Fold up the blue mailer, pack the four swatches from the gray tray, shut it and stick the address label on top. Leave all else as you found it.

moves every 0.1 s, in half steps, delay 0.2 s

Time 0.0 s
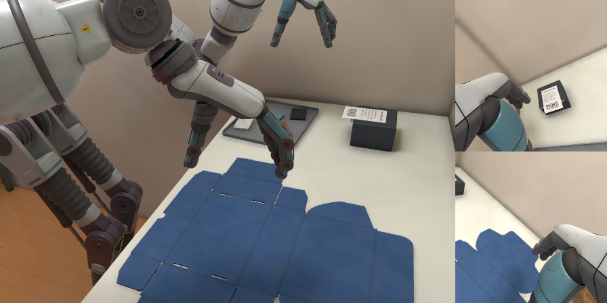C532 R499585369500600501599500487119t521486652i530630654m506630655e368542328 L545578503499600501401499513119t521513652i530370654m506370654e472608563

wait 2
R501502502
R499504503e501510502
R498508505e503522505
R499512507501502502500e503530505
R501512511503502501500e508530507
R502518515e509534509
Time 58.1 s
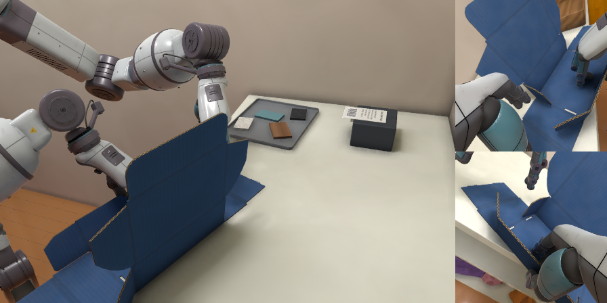C532 R439638407488599504592512463035t525564645i530631653m506608655e332608345 L485620433496600506473494596119t521514652i530370654m506369655e404604520

L507568501496512497500e487516489
R497510499e503496494 L504546500
R498504501e508486486 L500532500
R500498500e511480483 L500520500
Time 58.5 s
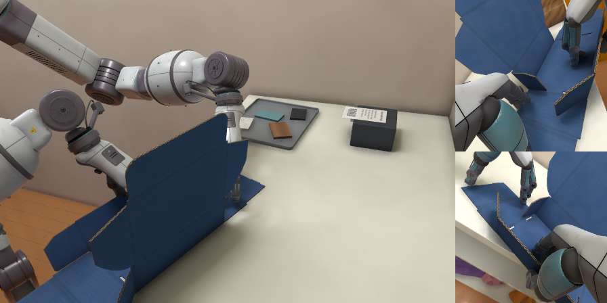C532 R439638407488599504592512463035t525564645i530631653m506608654e332608345 L492639431500600500493500600119t521514652i530370654m506369655e404607516

R500492500e511480483 L499518503
Rm501499500e509488488 L495516512505496502500
L489516526505490502500m500502501
L482516542505484504500m500503501
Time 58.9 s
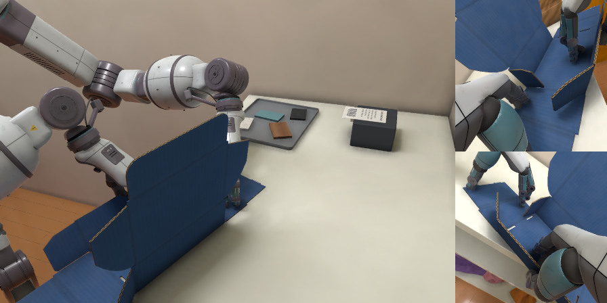C532 R438637408486599505592514464036t525565645i530631653m507611656e334605342 L492641431501600498493502600119t521513652i530370654m506368654e402608516

L477516554505482504500t500502499m500504501
L476516556504482503500
R502500499m500501500 L475516555504482503500t498503499m501505501
L474516553504482503500m502505501
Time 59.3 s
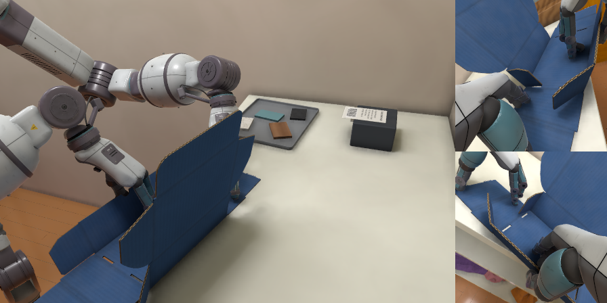C532 R438636407486599506592515464035t525565645i530631653m507610656e334604341 L490641437501600498485502599119t523512652i530370654m505367654e395610521

L473516554504482503500t497503499m502506502
L472516552504482503500t496503498m503506502
L473518549504482503500t496502498
L477518540505486504500t496502498e456508511
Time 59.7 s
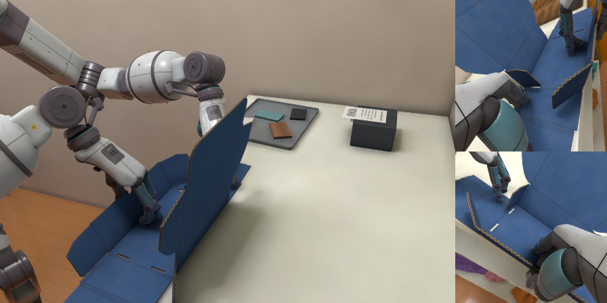C532 R438636407486599506592516464036t525565645i530631653m507610656e334604341 L484641449501600499468502595119t524512652i530370654m504368654e383611527

L481518531505490504500t496499500m503506502
L490516519t497496501
Lt498494502m501509502
L497516504505500504500
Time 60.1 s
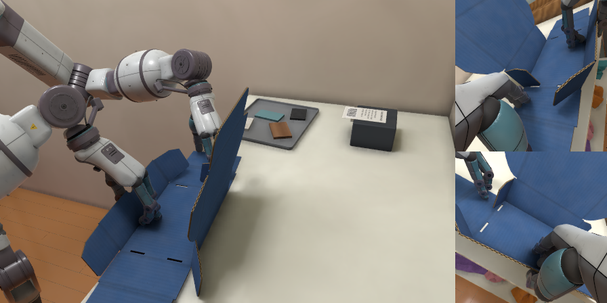C532 R438636407486599506592516464035t525565645i530631653m507610656e334604341 L480641457502600498457503590119t521514650i530370654m506367654e373613529

Lm501511502
hold
Lm500512502
Lm500513502
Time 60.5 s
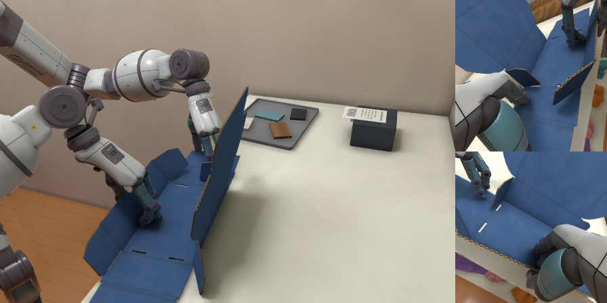C532 R438636407486599506592516464035t525565645i530631653m507610656e334604341 L479641458502600498456502590119t521512651i530370654m506366654e372613530

Lm500514502
Lt499496501
Lm501514502
Lm501514502
Lt500496501m501514502
Lt500495501m501514502
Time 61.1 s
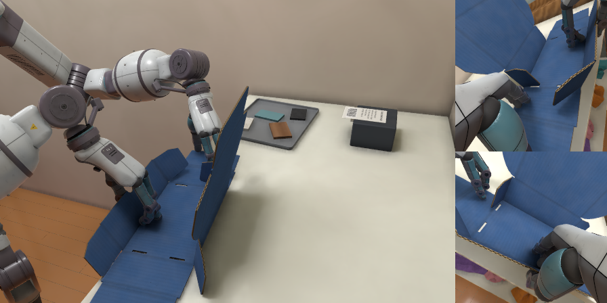C532 R438636407486599506592516464035t525565645i530631653m507610656e334604341 L479641458502600498456502590119t521512651i530370654m506368654e372613530

Lm501514502
hold
Lm501514503
hold
hold
Lm500513502
Lt499495501
hold
hold
hold
hold
Lm501512502
hold
hold
hold
Lm500512502
hold
hold
hold
hold
Lm501511502
hold
hold
hold
hold
Lm500511502
Lt500495501
hold
hold
hold
hold
Lm500510502
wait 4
Rt497489505i500499500m499509498
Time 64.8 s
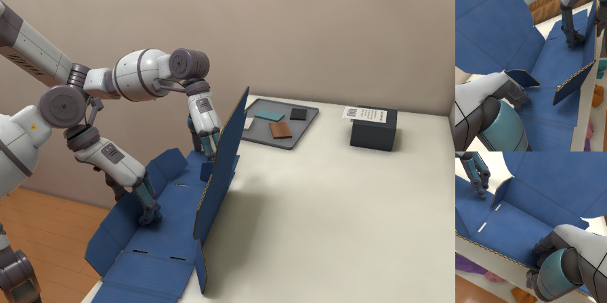C532 R438636408486599506592515464035t525565644i530631653m507610656e334604341 L479641458502600498457503590119t522511652i530370654m506370655e372613530

Rt496480506m499516499 Lm501510502
Rt497478506i500499500m499516499
Rt498482503i500498501m499512500
Rt497481502i500497501
Rt498488502i500499501 Lt499495501
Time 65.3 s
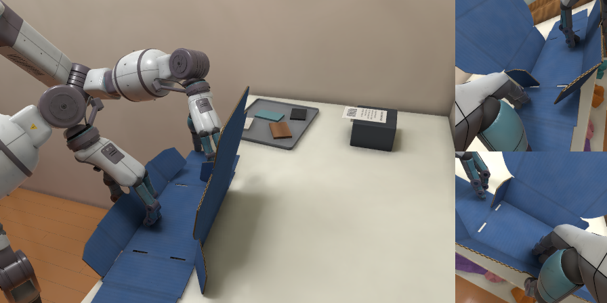C532 R438636407486599506592515464058t522549650i530630653m506625655e334604341 L479641458502600498457502590119t522511652i530370654m506370655e372613530

Ri500501499m500502499
Rt500499501i500502500m500502499 Lm500510501
hold
Rt500501500i500498501m500499500
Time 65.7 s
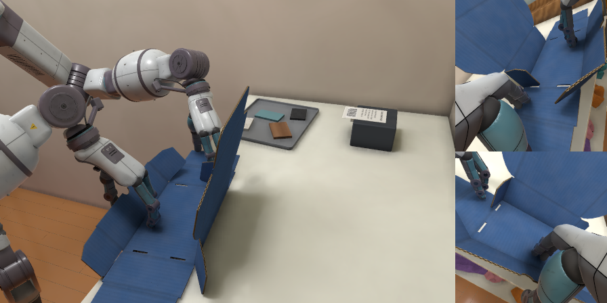C532 R438636407486599506592515464076t519532652i530628654m506630655e334604341 L479641458502600498457502590119t522511652i530370654m506370655e372613530

Ri500499500
Ri500501500
hold
Ri500500501
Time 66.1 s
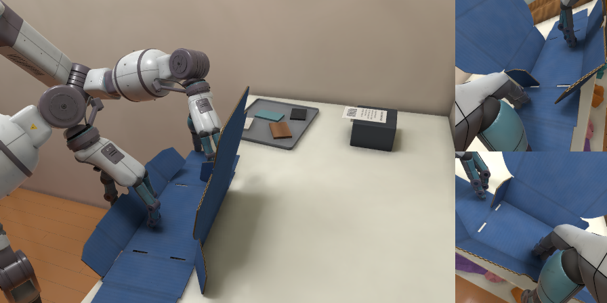C532 R438636407486599506592515464077t519532653i530628654m506630654e334604341 L479641458502600498457502590119t522511652i530370654m506370654e372613530

R505502502i500499500 Lm501510502
Ri499500500
Ri500502499
hold
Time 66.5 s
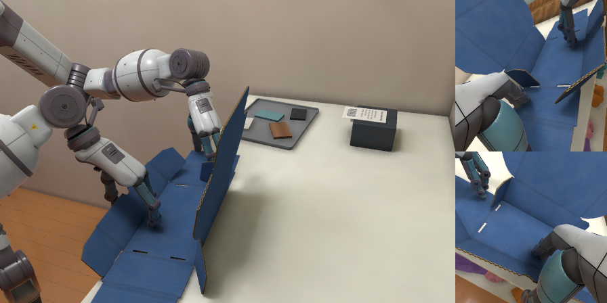C532 R438636408486599506592515464077t519532653i530628654m506630654e334604341 L479641458502600498457502590119t522511652i530370654m506370654e372613530

hold
Lm500510503
hold
R508502498501498502500 Lt500495501
R516498491502492504500e512480484
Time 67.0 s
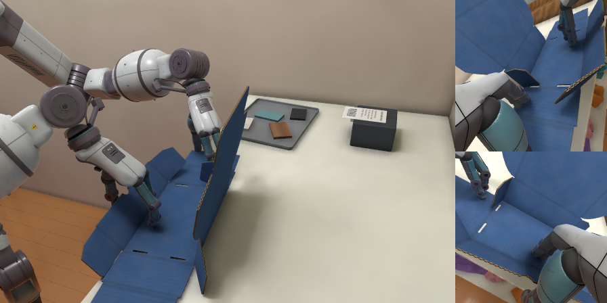C532 R438636408486599506592515464075t519533653i530625655m506630654e335604341 L479641458502600498457502590119t522511652i530370654m506370654e372613530

R525496484502488504500e522462470
R532496475501484506500e530448458
R529504477502484508500e529446461
R518516488t501502499e520456466 Lm501510501
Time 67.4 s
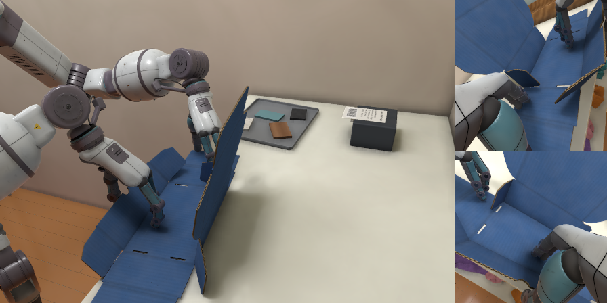C532 R441636406484599505593517469075t519532653i530625655m506630654e337600338 L479640458502600498457503590119t522511652i530370654m506370655e372613530

R507526496e509470475 Lt497495501m502510501
R500532500m501501501e504482482 Lm503510501
R496532502502502504500m501502502e500492491 L499518503505504504500t496495501
R491530505504504507500m501501502e496506500 L502518504505506504500
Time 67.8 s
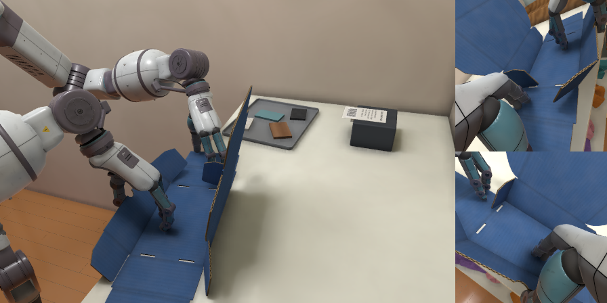C532 R445636403481598504595519476075t520532652i530625655m505629653e342590331 L479641458502600498456502590119t524510652i530370654m504370655e372613530

R483530511505508509500m501500502e495516507 L502518504503510505500m503508501
R476530518504512511500m501498503 L500518504503514505500t496497500
R472528520505512513500m501495504 L500518504505514504500m503506502
R476528518505510513500m500493504 L499518503505512504500m502505502
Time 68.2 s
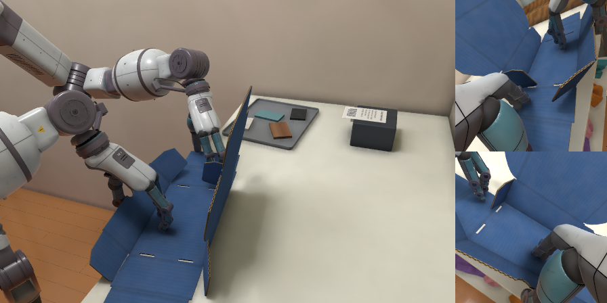C532 R443637404486599504595515472075t520534652i530625655m506631653e342589329 L479640458502600499459502591117t523508653i530370654m505373654e373613530

R482528512m500492504 L499518503503510505500t497497501m502504502
R489528506506502515500m499491504 Lm502503502
Rm500490503 Lm502502502
Rm500489503 Lt497500500m502502501
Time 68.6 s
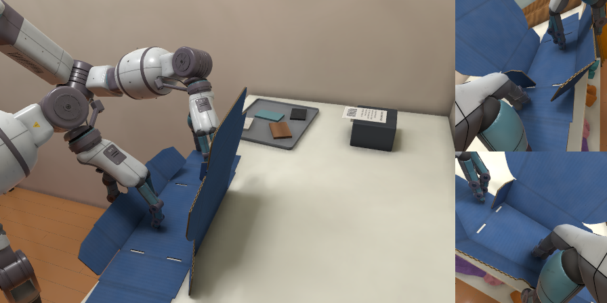C532 R439637407487599505593513466075t520534652i530625655m506632654e340592331 L478640459502600498466502594115t522507653i530370654m506373655e374611532

Rm500488502 L502520499t497501499m502501501
Rm500488502 Lt498501499
Rt499495501m500489501 Lm501500501
Rt501513499 Lt499500500m501499501
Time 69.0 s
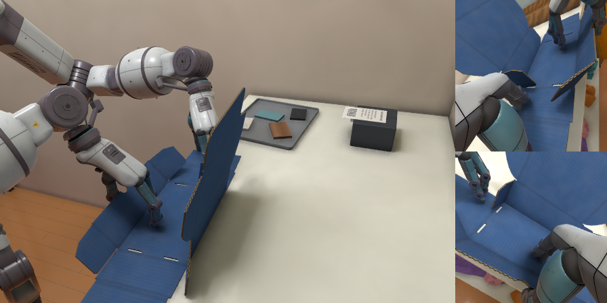C532 R439637408487599505593514466074t520533652i530625655m506630655e340592331 L478640459502600498466502594115t521507653i530370654m506373655e374611532

Rm501493502 Lt500501500
Rt501515499m502496503 Lm500498501
Rm502497503 Lt501500500m500498500
Lt501499500m500497500
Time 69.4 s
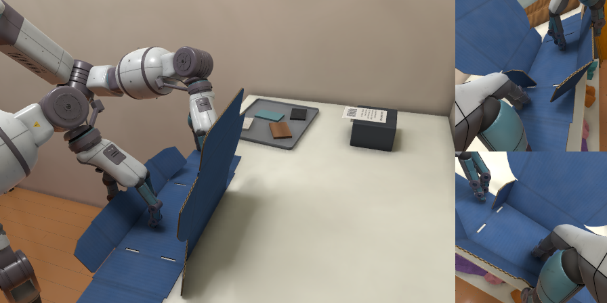C532 R439637408487599505593514466072t521535653i530625655m505628654e341592331 L478640459502600498466503594116t520507652i530370654m507373655e374611532

Rm502498503 Lm500497500
Lt501500500m500497500
Lt501501500m499497500
Lt502501500m499496500
hold
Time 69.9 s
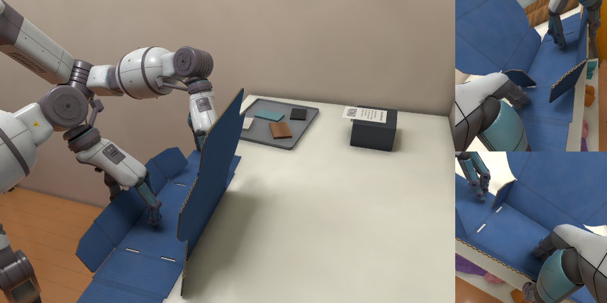C532 R439637408487599505593514465062t521545652i530625655m506629655e341592331 L478640459502600498467502594115t521507653i530370654m506372654e375611532

Lt502501500
Lt502501500m499495500
hold
Lt503501500m499494500
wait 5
Lt503502500m500497501
hold
Lt504502500
hold
hold
hold
hold
Lm499497500
hold
Lm499498500
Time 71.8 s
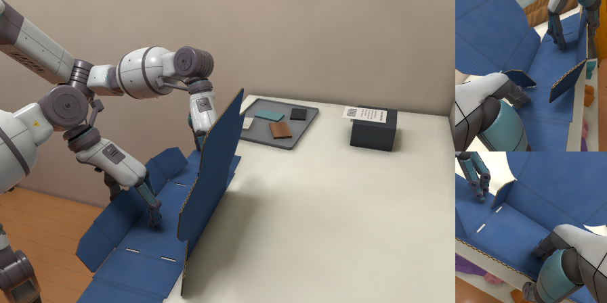C532 R439637407487599505593514465062t521545652i530625655m506628655e341592331 L478640459502600498467502595117t522507653i530370654m506369655e375611532

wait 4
Lm500498500
Rt503514497m499503499
Rt505524493m499505499
Rm498506498
Rm499506500
Rm500502502 Lt503501500
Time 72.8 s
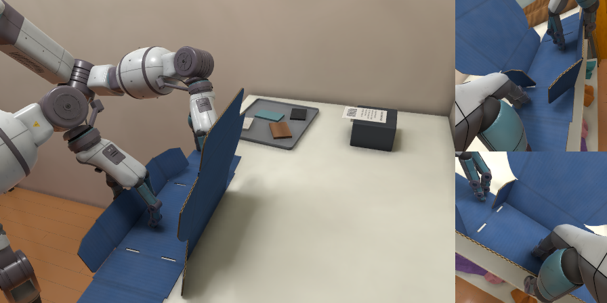C532 R438637408486599505593514465048t524560649i530625655m505631653e341592331 L478641459501600499467502595117t522507653i530370654m506369654e375611532

Rm500495504 Lm500499500
Rm501493505
hold
Lm501499501
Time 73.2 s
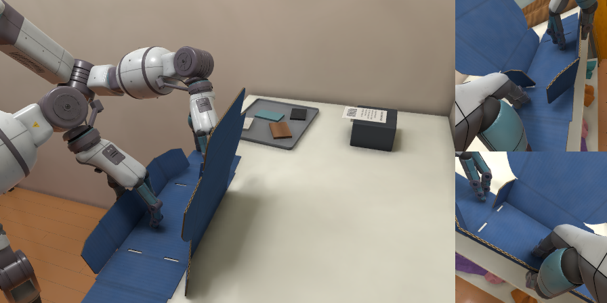C532 R438637408487599505593514466045t525564647i530625655m505633653e340592331 L478641459501600499467502594117t523507653i530370654m505369654e375611532

Lt502501500
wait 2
Lm501500501
Lt502499500
hold
Lt501499500
hold
Lt501499501
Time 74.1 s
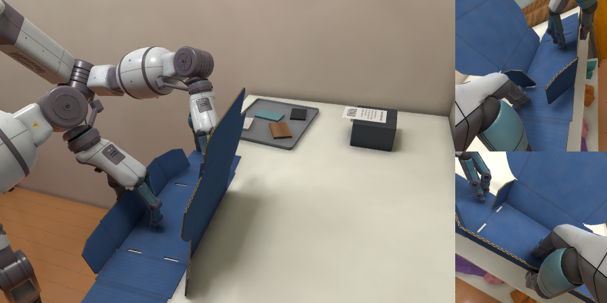C532 R439637407487599504593514465045t525564647i530625655m506632654e340592331 L478641459501600498467502594117t523507653i530370654m506369654e375611532

hold
Lm501501501
Lt501500500
Lt501502499
hold
Lt501501500
Lt501502499
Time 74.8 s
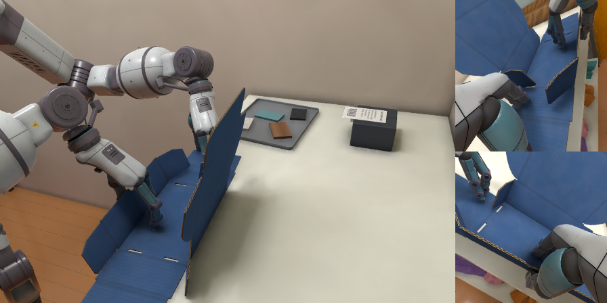C532 R439637407487599505593514465045t525564647i530625655m506632654e340592331 L478640459501600499467502594117t523507653i530370654m506369654e375611532

Lt501501500
Lt501499500
Lt501500500m501501501
hold
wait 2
